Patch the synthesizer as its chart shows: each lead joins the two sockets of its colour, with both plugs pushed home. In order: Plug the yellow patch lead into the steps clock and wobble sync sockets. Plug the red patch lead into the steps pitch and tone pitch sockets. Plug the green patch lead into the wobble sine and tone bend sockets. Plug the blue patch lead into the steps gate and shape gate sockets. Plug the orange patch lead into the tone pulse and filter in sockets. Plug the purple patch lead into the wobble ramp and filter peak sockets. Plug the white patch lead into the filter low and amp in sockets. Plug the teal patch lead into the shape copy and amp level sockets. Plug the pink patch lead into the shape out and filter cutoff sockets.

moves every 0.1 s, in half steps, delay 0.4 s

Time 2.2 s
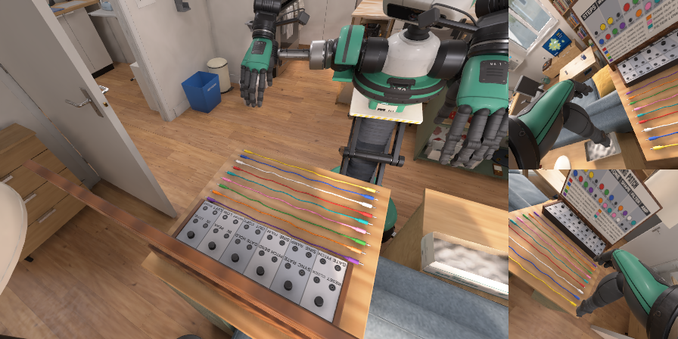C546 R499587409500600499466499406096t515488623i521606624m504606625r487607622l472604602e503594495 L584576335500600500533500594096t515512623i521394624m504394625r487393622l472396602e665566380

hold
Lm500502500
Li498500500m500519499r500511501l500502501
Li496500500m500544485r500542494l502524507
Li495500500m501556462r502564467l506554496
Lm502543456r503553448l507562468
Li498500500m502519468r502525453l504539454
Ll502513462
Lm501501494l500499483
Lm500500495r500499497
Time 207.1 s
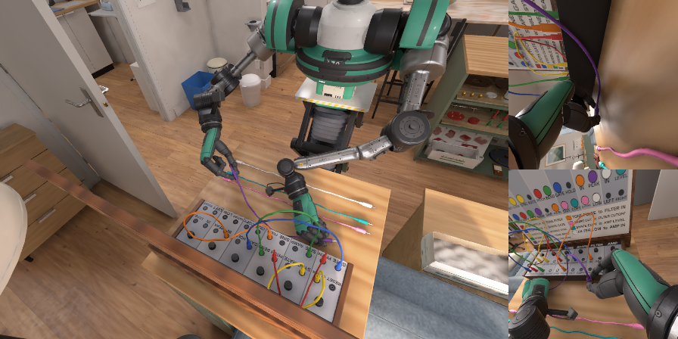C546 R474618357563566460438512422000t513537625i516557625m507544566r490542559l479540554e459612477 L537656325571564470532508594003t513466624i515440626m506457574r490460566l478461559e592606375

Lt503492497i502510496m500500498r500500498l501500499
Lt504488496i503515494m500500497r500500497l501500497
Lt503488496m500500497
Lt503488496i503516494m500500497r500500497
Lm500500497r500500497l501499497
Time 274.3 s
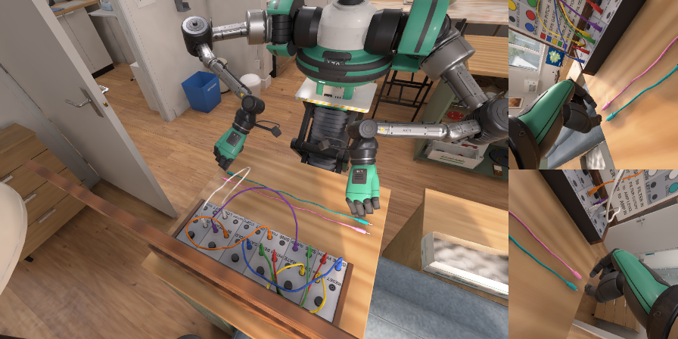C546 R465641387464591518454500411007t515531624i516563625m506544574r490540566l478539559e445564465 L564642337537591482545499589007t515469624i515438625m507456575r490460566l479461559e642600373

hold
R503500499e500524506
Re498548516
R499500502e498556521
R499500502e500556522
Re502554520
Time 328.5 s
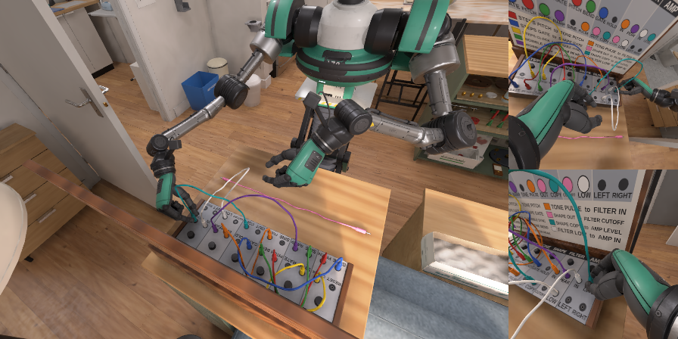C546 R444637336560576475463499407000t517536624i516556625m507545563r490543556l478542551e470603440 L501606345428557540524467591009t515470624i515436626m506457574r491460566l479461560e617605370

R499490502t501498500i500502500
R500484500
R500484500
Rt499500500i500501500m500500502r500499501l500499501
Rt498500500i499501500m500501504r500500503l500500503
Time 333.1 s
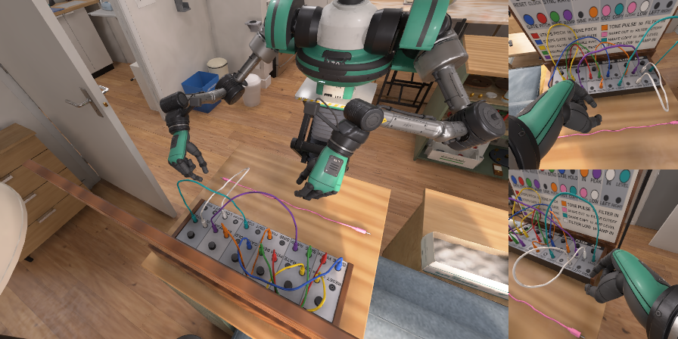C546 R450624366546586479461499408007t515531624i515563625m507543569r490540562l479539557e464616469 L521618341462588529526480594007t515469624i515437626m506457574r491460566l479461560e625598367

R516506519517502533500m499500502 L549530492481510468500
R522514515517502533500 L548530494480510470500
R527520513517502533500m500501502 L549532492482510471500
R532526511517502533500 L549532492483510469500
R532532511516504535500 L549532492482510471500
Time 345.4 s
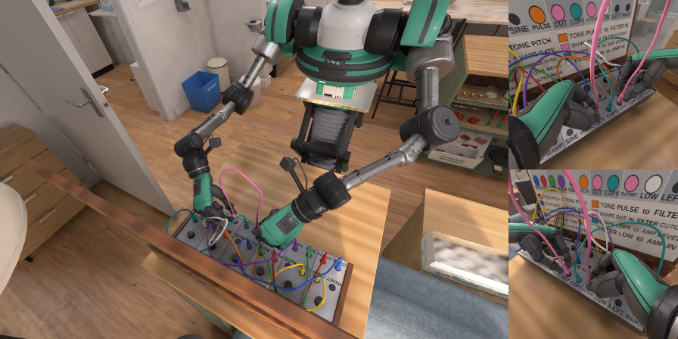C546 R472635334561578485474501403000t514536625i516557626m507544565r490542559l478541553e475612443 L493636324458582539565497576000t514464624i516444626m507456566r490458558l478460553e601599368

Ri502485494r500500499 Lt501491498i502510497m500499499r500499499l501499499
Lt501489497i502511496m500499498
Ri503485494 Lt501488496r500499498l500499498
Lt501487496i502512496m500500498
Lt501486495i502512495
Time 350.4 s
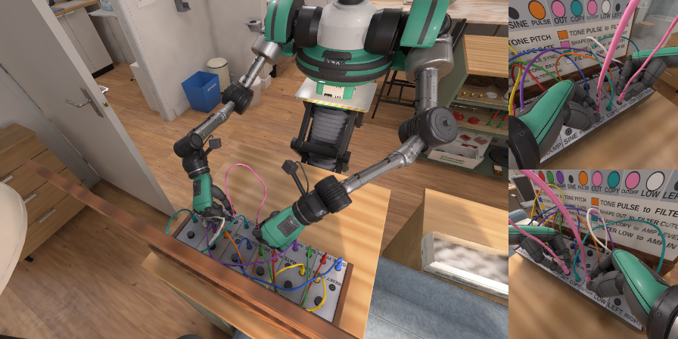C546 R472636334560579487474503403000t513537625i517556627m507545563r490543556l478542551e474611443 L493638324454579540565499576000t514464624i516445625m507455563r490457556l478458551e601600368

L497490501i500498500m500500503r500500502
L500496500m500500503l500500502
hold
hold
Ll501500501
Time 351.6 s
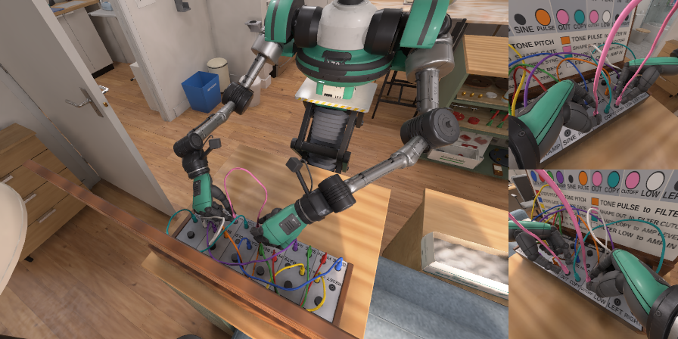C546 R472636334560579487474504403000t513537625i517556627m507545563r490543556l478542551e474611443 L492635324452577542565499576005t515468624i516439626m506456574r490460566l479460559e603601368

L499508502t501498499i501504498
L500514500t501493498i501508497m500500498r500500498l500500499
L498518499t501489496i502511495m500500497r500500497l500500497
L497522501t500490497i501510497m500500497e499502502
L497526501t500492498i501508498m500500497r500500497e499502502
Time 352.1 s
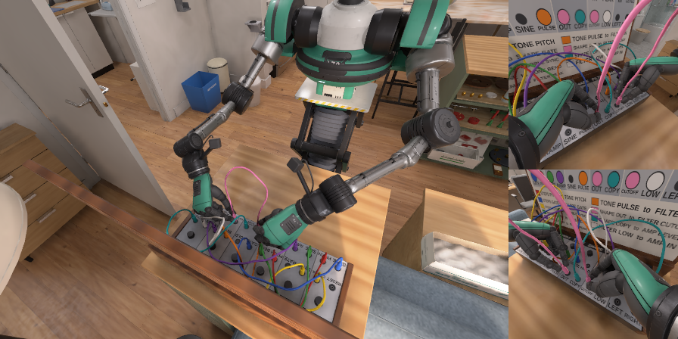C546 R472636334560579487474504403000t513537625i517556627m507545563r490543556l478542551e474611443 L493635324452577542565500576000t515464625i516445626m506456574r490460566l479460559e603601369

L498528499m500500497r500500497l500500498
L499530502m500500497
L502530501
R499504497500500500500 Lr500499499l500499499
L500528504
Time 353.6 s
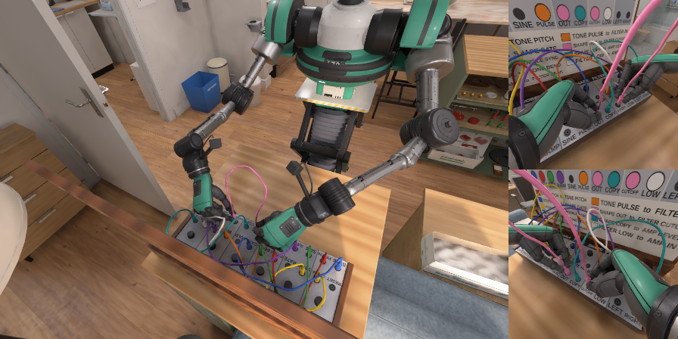C546 R472636334560579487474503403000t513537625i517556627m507545562r490543556l478542551e474611443 L492637324451577541565500576000t517463625i516446626m506456567r490459560l478459554e603601369

hold
R500496500 L504504500t499493498i501507498
R500488500 L513498495t499499499i500500499m500500503r500500502l501501502
R500478500t503515496i502485495 L521488491t498505499i499493499m500500506r500501505l501502503
R501468503500502500500t502511497i501489496 L527478492t499508500i499490499l500501502
R507462514502506496500t502510497i501490497m500500502r500500501l500499501 L528462505502498501500m500500502r500501503l500500502
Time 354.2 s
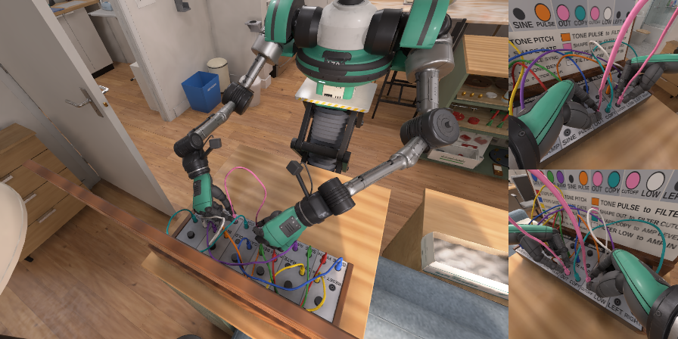C546 R472636334560579487474503403000t513537625i517556627m507545562r490543556l478542551e474611443 L492637324451577541565500576000t517463625i516446626m506456568r490459560l478459554e603601369

R513464525504510491500r500500502 L528454522504496502500m500500502r500500502l500500502
R516472535505514489500t503511497i502489497m500500503l501499502 L524456536506494502500
R516476539506518485500t503512497i502487496m500500501 L523462544507490503500l500500502
R516478539507520483500t503511497i502489496 L525468549512484507500
R515478537507520483500t503513496i502488496 L526476552516480509500
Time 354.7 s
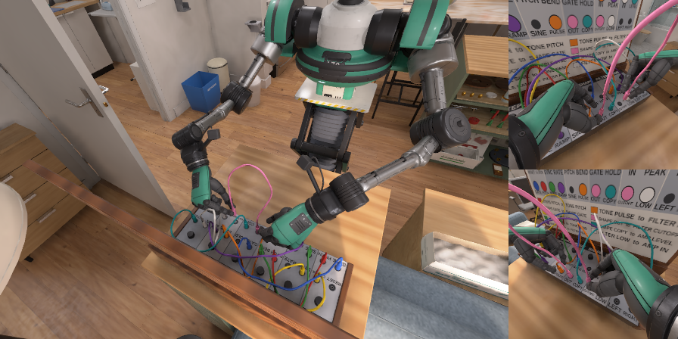C546 R473628336562577485470506405000t513537625i516556627m507545564r490543557l478541552e473612445 L499630324450576541563499577008t515470624i516437625m506456573r490460565l479461558e611600367

R514480534507520483500t502514496i502487496m500500499r499500499l500501499 L521480550520478510500e550506510
R513482531507520483500t502515495i502485495 L513480547522476509500e538506512
R514484529507520483500t503516495i503483494m500500498r500500498 L501480544520474508500
R514484529507520483500t503512497i502488496l500500499 L485478541520474508500
R511486531509520484500t503510497i502491497m499500500r500500499 L468482541518478509500
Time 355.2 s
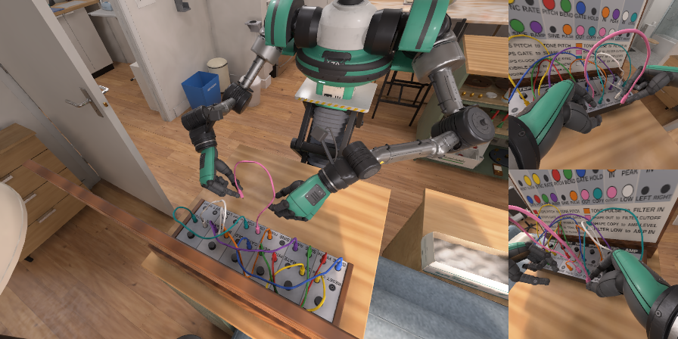C546 R477622345568570478456515412000t513537625i516556627m507545565r490543558l479541553e472618454 L505622336440569541552495585009t515470624i515436625m506456575r490460566l479461559e623602368

R510486528507520483500m500500502r500500501l500499501 L459484537512484507500
R509490521505516487500t503512497i501489497 L462488530507490503500
R507492516504512491500t503510497i501490497 L471494518506494502500
L484496508
R502498501501500498500r500499501l501500501 L495500502500500500500
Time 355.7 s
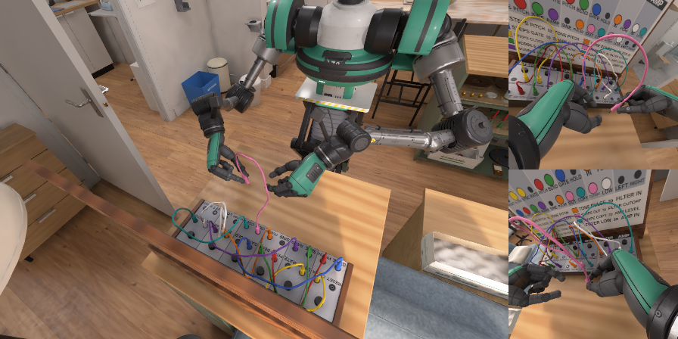C546 R481617353573561468442528423000t513537625i517555627m506545564r490542556l478542551e474622461 L501616347426557536532483593009t515470624i515436625m506456575r490460566l479461560e626606371

Rm500499501
R500500500
hold
hold
L494508504498500504500
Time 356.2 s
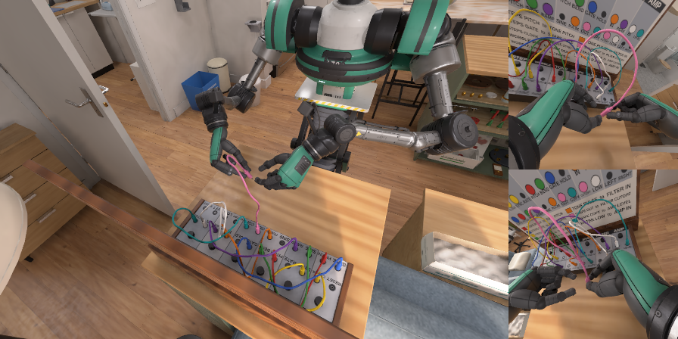C546 R482616356574557464439533428000t514537625i516555627m507545565r490542558l478541553e475624464 L495615351424555535529480594009t515470624i515436625m506456575r490460566l479461560e620608372

L485516509497500507500
L480518511
L478514511
L481512509
L484510508
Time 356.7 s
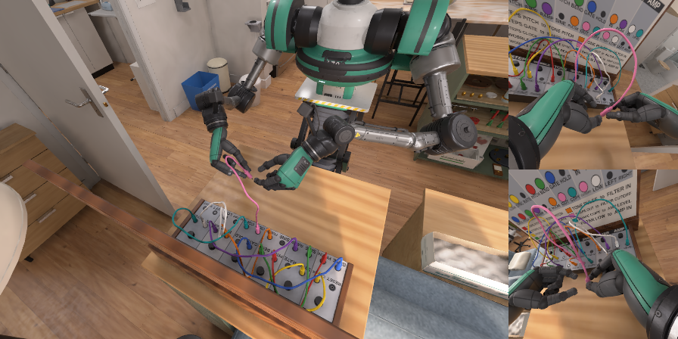C546 R482616356574557464439533428000t514537625i516555627m507544566r490542559l479541553e475624464 L494616351423554535530481594009t515470624i515436625m506456575r490460566l479461560e620609373

L489506506
L494504504
hold
hold
hold
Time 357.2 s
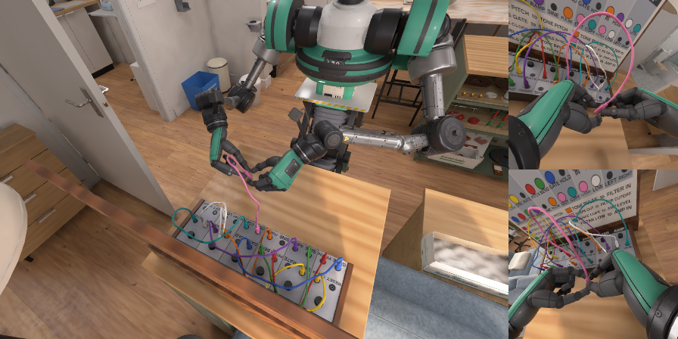C546 R482616356574557464439533428000t514537625i516556627m507544566r490542559l479541553e475624464 L489620354422553535530482594009t515470624i515436625m506456575r490460566l479461560e615612375

Lt500495500i500503500
hold
Lt500495500i500504500
Lt500501500i500504500
hold
Lt501502500i501504501
L500500500t501498500i500501500
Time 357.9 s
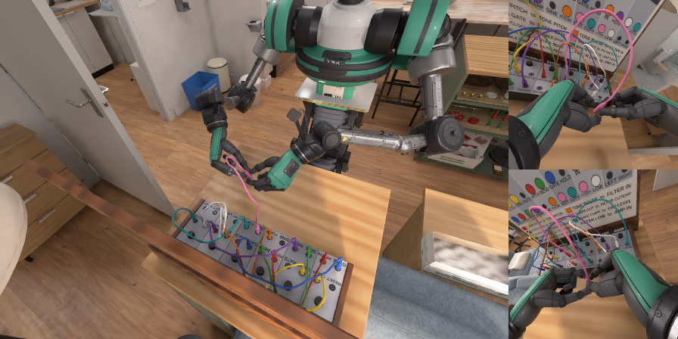C546 R482616356574557464439533428000t514538625i516556627m507544566r490542559l479541553e475624464 L489620354422553535530482594005t514468625i516438625m506456575r490460566l479461560e615612375

Lt501493498i501504498m500500498r500500499l500500499
Lt501488497i501508496m500500497r500500497l500500497
Lt502487496i502510496l501500497
Lt501493498i501506498m500500497r500500497
Lt501497499i500503499m500500497r500500497l501499498
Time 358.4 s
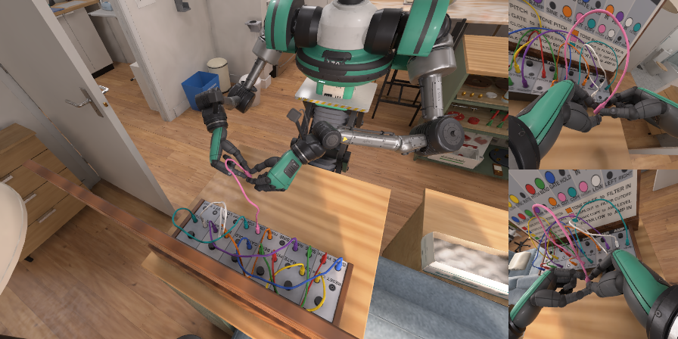C546 R482616356574557464439533428000t514537625i516556627m507544566r490542559l479541553e475624464 L489620354422553535530483594004t515468625i516442626m506456575r490460566l479461560e615612375

Lm500500497l500500498
Lm500500497r500500497l500500498
Lm500500497r499499498l500499498
hold
Rt501509498i501489497
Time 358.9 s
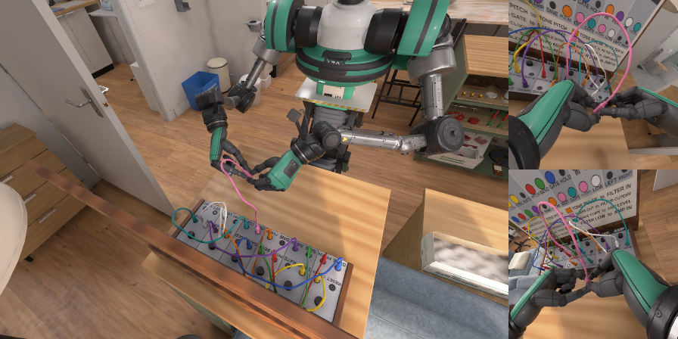C546 R482616356574557464439533428000t514537625i516556627m507544566r490542559l479541553e475624464 L489620354422553535530482594001t514465624i516443625m506456570r491460562l479460556e615612375

Rt501505499i501494499
Rt500501500i501500500
Rt500499499i500502500
Rt500499499
Rt500498499i499503500
Rt500498500i499505500
Rt501494500i498514500m500500503r500500502l500500502
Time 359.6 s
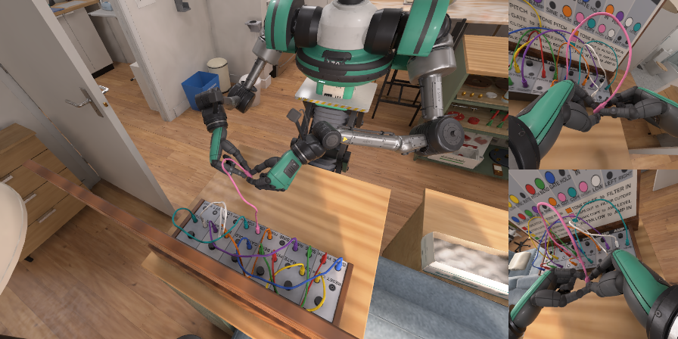C546 R482616356574557464439533428000t514536626i517555627m507544566r490542559l479541553e475624464 L489620354422553535530482594001t514465624i516443625m506456567r490459560l479459554e615612375

Rt501492499i498515497m500500505l500498503
Rt502492499i499509498m500500506l501498503
Rt501498500i500501499m499500505r500500502l501498503
Rt500502500i500497501m499500502l500500502
Rm500500502r500500502l500500502
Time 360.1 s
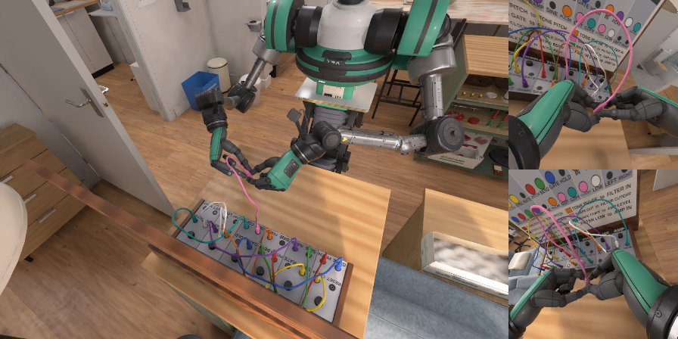C546 R482616356574557464439533428006t514531625i515561627m507544568r490541560l479541554e475624464 L489620354422553535530482594001t514465624i516443625m506456567r490459560l479459554e615612375

Rm500500501r500500502
Rt500501500l500500502
Rt500501500r500500502
hold
R502498501499502502500r500499501
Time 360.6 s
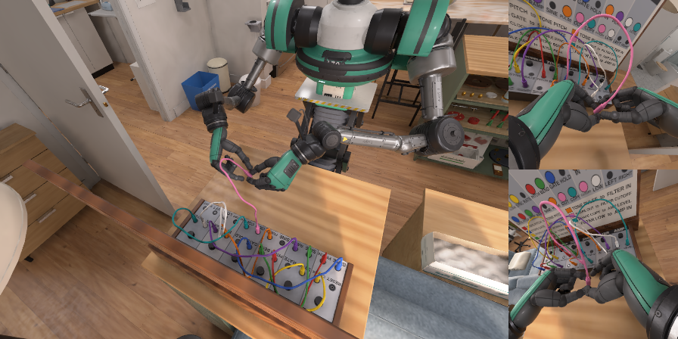C546 R482616356574557464439533428010t515529624i515565626m506543573r490541563l479539558e475624464 L489620354422553535530482594001t515465624i516443625m506456567r490459560l479459554e615612375

R504498500497502503500r500499501
R507496499494502504500
R508496497494502504500
R508498497494502504500
hold
Rt501500500
Lt503496499i501505498m500500499r500499499
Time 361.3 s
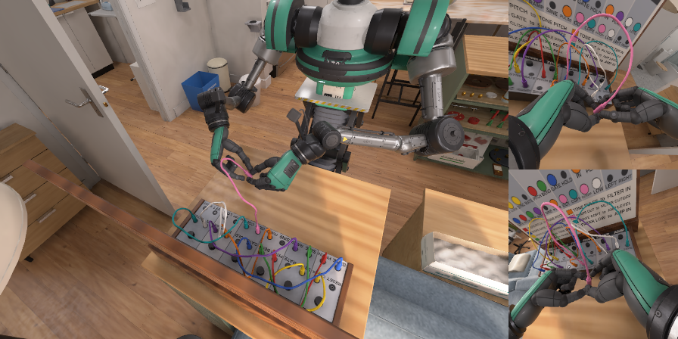C546 R483615355572558462438530428009t515530624i515564626m506543574r490540566l478539560e476624465 L489620354422553535530482594001t514465624i516443625m506456567r490459560l479459554e615612375

Lt503494499i501506498m500500498l500500499
Rt501502501i500496500 Lt503492498i501508497m500500497r500499498
Rt501504501i501494500 Lt503491498r500499498l500499498
Rt501504500i501494500 Lt503490497i501510497r500499498
Rt501506500i501493500 Li502510497m500500499r500499498
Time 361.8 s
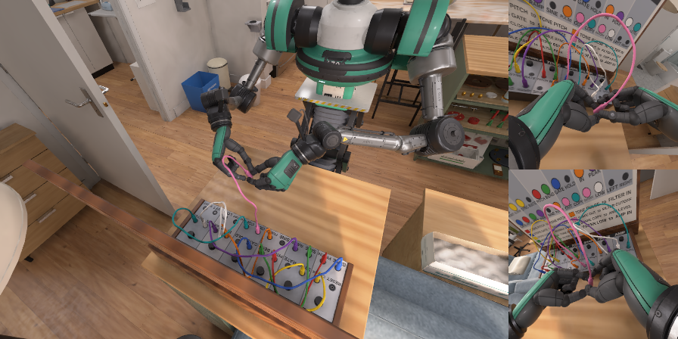C546 R483615355571558460436527428008t514530624i515564626m506543574r490540566l478539560e476625465 L489620354422553535530482594001t514465623i516443624m506456566r490459559l479459553e615612375

Rt501507500i501494500
Lt504493498i502509497m500499499
Rt501504498i501495498 Lt504495498i501508497
Rt501509496i501490496m500500498r500500498l501501498 Lt504493498i501509497
Rt501513494i502486494m500500497r500500497 Lt504492497i501510496
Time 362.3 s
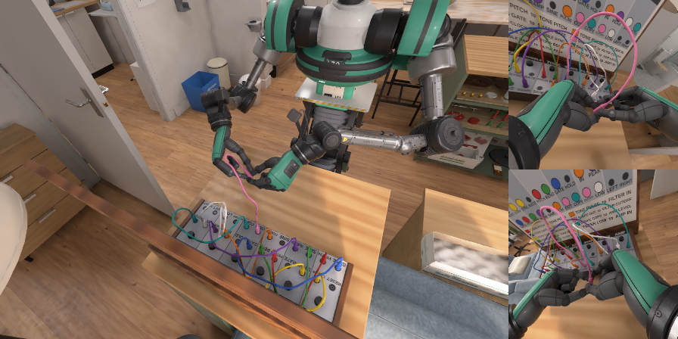C546 R483615355571558460437528428002t515534625i516558626m506543574r490540566l478539560e476625465 L489620354422553535530482594000t513464623i516443625m507456564r490458557l478458551e615612375

Rt501514495m500500497l501501497 Lt503495499i500506498
R500500500m500500497r500500497l501500497 Lt503497500i500503499m500501501r500500501
Rt501513496i502488496m500500497r500500497 Lm500501502l501501501
Rm500500497l500500498 Lt503496499r500501502l501501502
Rm500500497r500500497l500500498 Lt503495499m500500502
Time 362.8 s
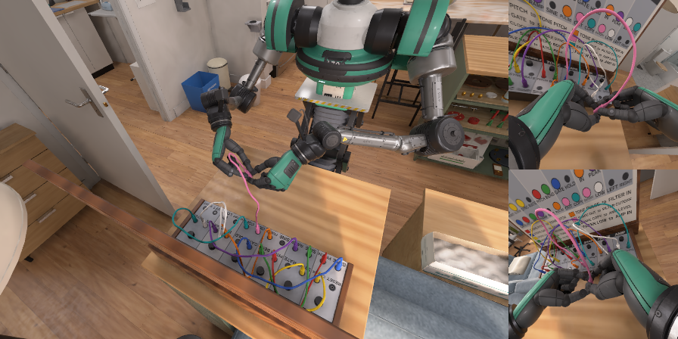C546 R483615355571558460436528428000t515535624i516556626m506544572r490540564l479539558e476625465 L489620354422553535530482594000t514464623i516443625m507455563r490457556l478458551e615612375

hold
Ri502487495m500500497r500501497l500501498
hold
hold
Rm500501497r499501498l500501498 Lt502497499
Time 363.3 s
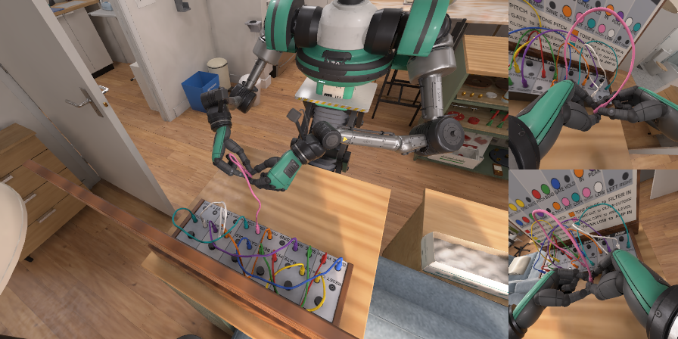C546 R483615355571558460436528428000t515536624i516556626m506544567r491540559l479540554e476625465 L489620354422553535530483594001t514465624i516443625m507455565r490458558l479459553e615612375

Lt501499500i500501500
Lt500501500i500499500
Lt500501500i500499500
Lt501502500i500498500
Lt501502500i500497500
Lt500503500
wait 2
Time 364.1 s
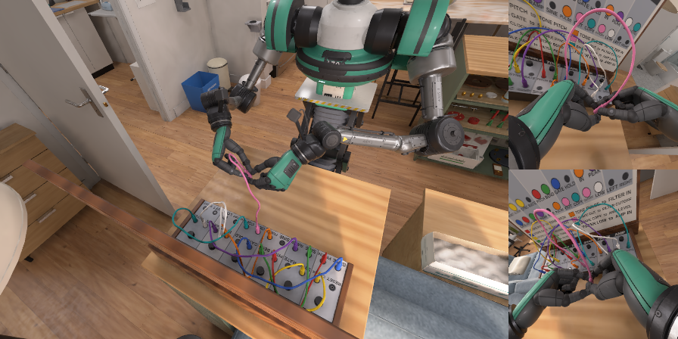C546 R483615355571558460436528428000t515536624i516556626m506545563r490542556l478541551e476625465 L489620354422553535530483594003t514466624i516442625m507455566r490458558l479459553e615612375

Lt500501500i499499500m500500502r500500502l500501502
Lt501501500i499498500m500499504l500501504
Lm500501506r500503504
Lr500502504l500500503
L503498499499500502500m499501504
L505496498r500500502l500500502e509496495
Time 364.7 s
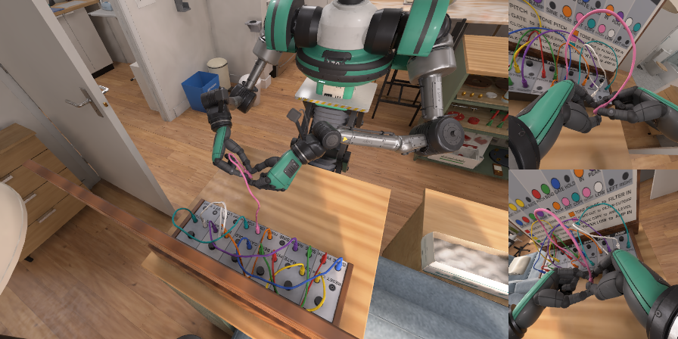C546 R483615355571558460436528428000t515536624i516556626m506545563r490542556l478541551e476625465 L489620354422553535530482594007t514470624i516439625m507455566r490458559l479459553e615612375

L510494496m500500502r500500502
L516490493
L524482490m500500501r500499501l501501501
L532480485r500499501
L545492471508498492500
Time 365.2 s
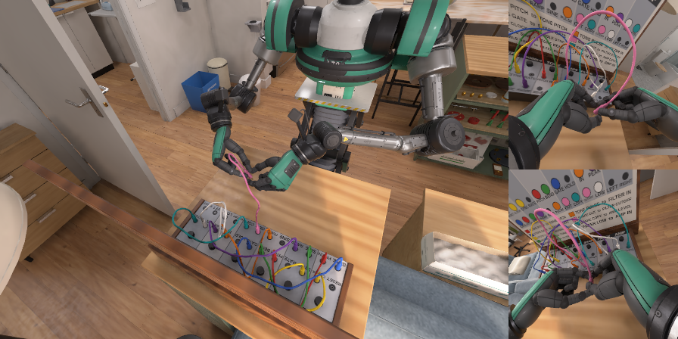C546 R483615355571558460436528428000t515536624i516556626m506545563r490542556l478541551e476625465 L489619353422552534530483594009t515470624i515437625m506456573r490461564l478460558e617611374

L552508457515498485500
L556516449518498482500
L555516451518498483500
L536508470
L513502490503500497500
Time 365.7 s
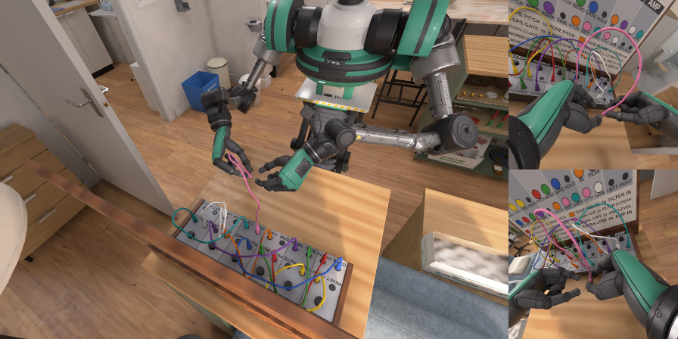C546 R483615355571558460436527428000t515536624i516556626m506545563r490542556l478541551e476625465 L497617349423553535529480594009t515470624i515437625m506457574r490460566l479461560e622609373

hold
hold
hold
hold
R496500490498494504500
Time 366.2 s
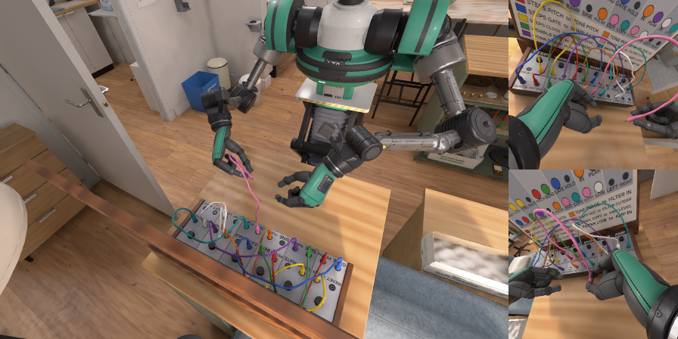C546 R483615355571558460436528428000t515536624i516556626m506545563r490542556l478541551e476625465 L508620340428557540525467591009t515470624i515437625m506457574r490460566l479461560e627605371

R490498476496486509500
R484496465494478515500
R479498457492474518500
R480504453493474521500
R480508453493474523500
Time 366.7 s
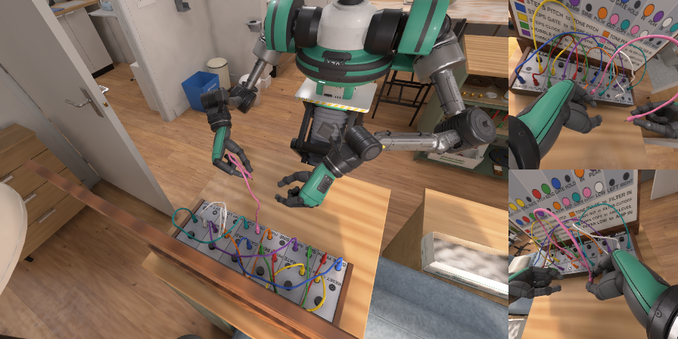C546 R483615354571559461437527427000t515536624i516556626m506545563r490542556l478541551e476625465 L508620340428557540525467591009t515470624i515437625m506457574r490460566l479461560e627605371

R482514456491474522500
R481522457492472520500
R481532457492472520500
R484540461492476520500
R488548476494484515500
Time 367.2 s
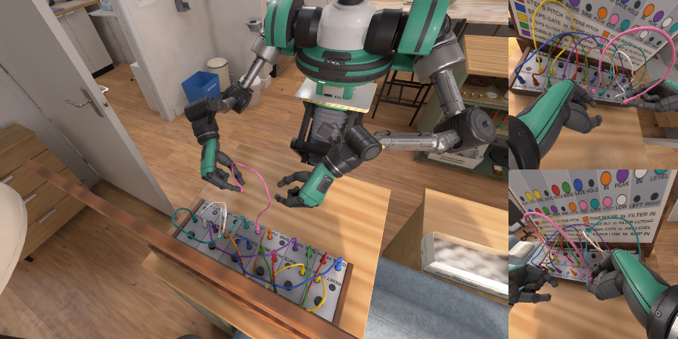C546 R477617342567570475455511411000t515536624i516556626m506545563r490542556l478541551e472615451 L508620340428557540525467591009t515470624i515437625m506457574r490460566l479461560e627605371

R497554492
R500544500499498502500
R499530502
R500514500
hold
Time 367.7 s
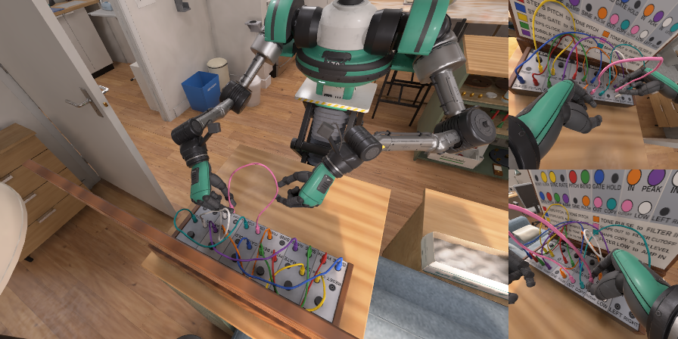C546 R473626333560578484474500404000t514536624i516556626m506545563r490542556l478541551e473610443 L508620340428557540524467591009t515470624i515437625m506457574r490460566l479461560e627605371

hold
hold
hold
R499500502
R499500502499500502500
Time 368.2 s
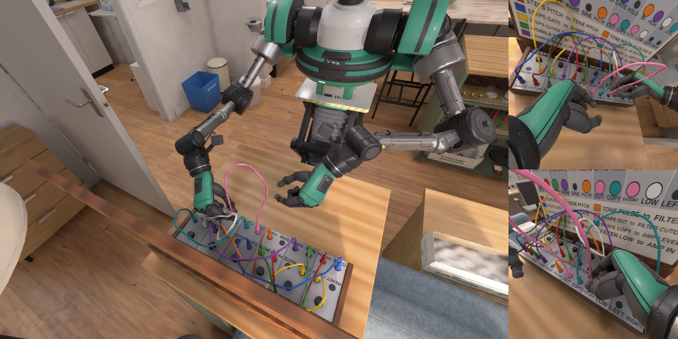C546 R473633333560579484475500403000t514536624i516556626m506545563r490542556l478541551e474612444 L508620340428557540525467591009t515470624i515437625m506457574r490460566l479461560e627605371

R502502501500500504500
R502506501501502507500
R502508501
R501508503501500503500
R500506500
R500506500
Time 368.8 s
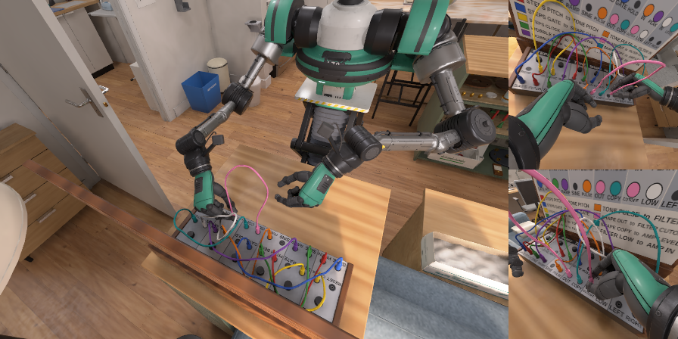C546 R473634333558580484474499403000t514536624i516556626m506545563r490542556l478541551e474613444 L508620340428557540525467591009t515470624i515437625m506457574r490460566l479461560e627605371

R500506500
R500508500
hold
hold
hold
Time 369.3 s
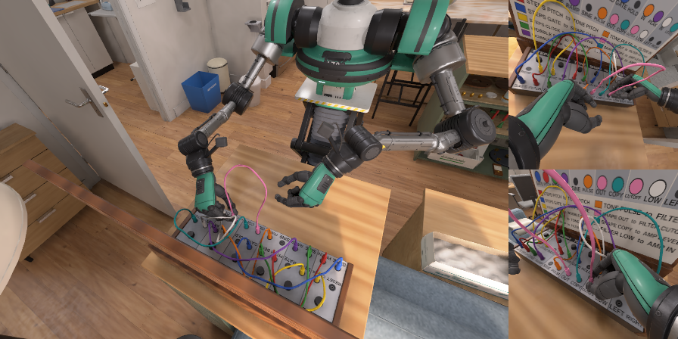C546 R473635334556581484474499403000t515536624i516556626m506545563r490542556l478541551e474613445 L508620340428557540525467591009t515470624i515437625m506457574r490460566l479461560e627605371

hold
hold
R501508503
R501512503
R499514502
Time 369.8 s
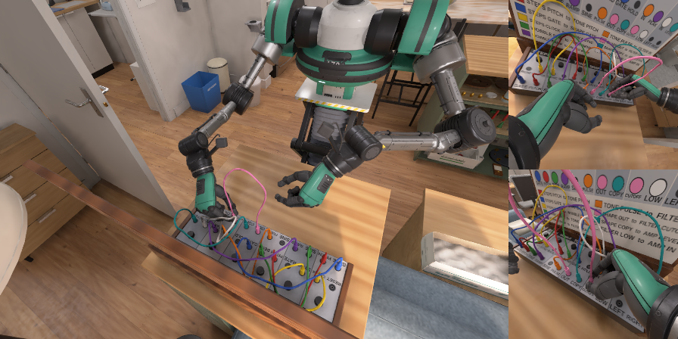C546 R473636333556581484474499403000t515536624i516556626m506545563r490542556l478541551e474613444 L508620340428557540525467591009t515470624i515437625m506457574r490460566l479461560e627605371

R500516500
R500516500
R501514503
R501514503
hold
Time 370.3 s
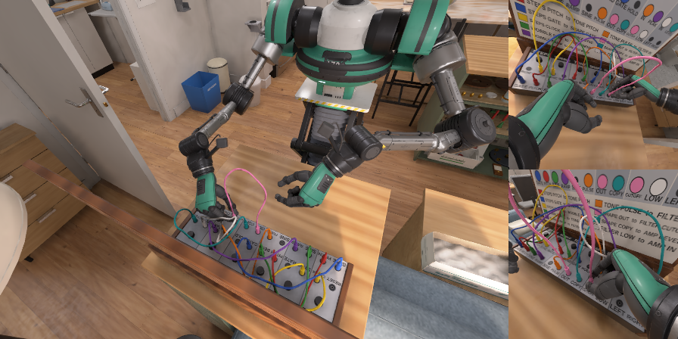C546 R473636333556581484474499403000t515536624i516556626m506545562r490542556l478541551e475613445 L508620340428557540525467591009t515470624i515437625m506457574r490460566l479461560e627605371

hold
hold
hold
R498506504498500488500r500501500
R496500505497500481500t501511497i502490496m500500502r500501501l500500501
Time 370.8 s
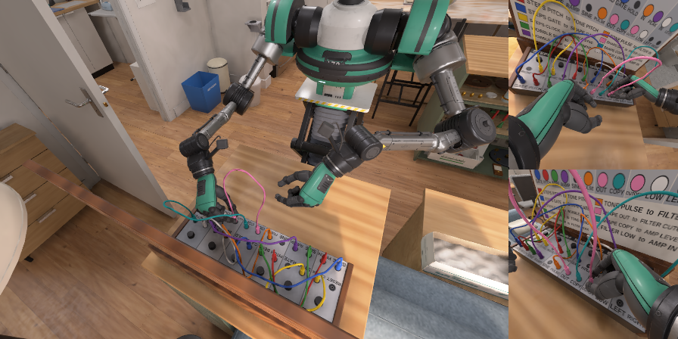C546 R473637333556581484474499403000t515536624i516556626m506545562r490542556l478541551e475613445 L508620340428557540525467591009t515470624i515437625m506457574r490460566l479461560e627605371

R497498503497500486500t500504498i500497498m500500504r500499502
R499496502t501498500i500504500m500497508r500499505l501498504 L500498500
R501490503t500497500i499505500m500499507r500498509l501498507
R501486503t501497500i500505500m500499506
Ri499503500m499500505
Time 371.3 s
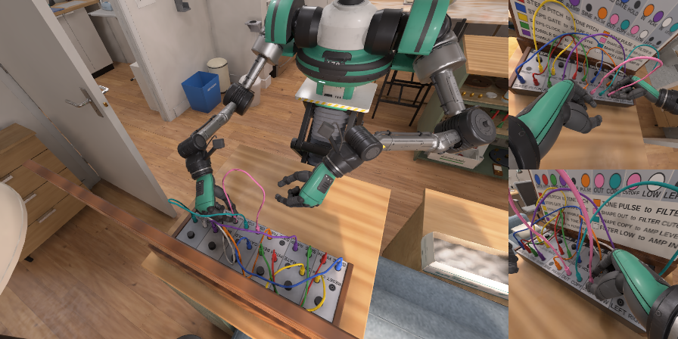C546 R473636334561577483474499403000t515536624i516556626m506545562r490542556l478541551e475614445 L508620340428557540525467591009t515470624i515437625m506457574r490460566l479461560e627605371

R498498499i500501500m499500505l500500502
Rm499500506
Rm500501507
Rm500501506
L500500500
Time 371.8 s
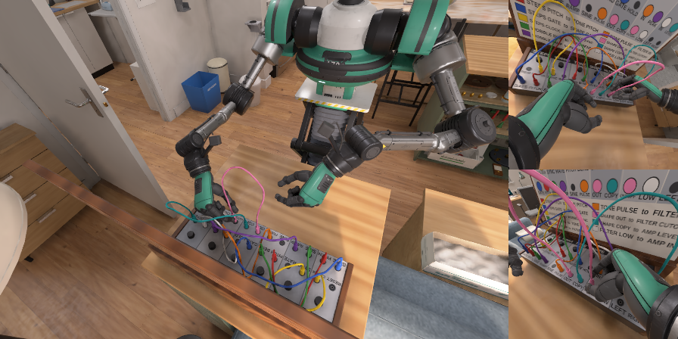C546 R473634334563576482474499403005t515532624i516561625m507544570r490540565l479539558e475613445 L508619340428557540525467591009t515470624i515437625m506457574r490460566l479461560e627605371

hold
Rm500500502
Rt500502500i500497500m500500499
Rt500504500i500495500m500500497
R499502497
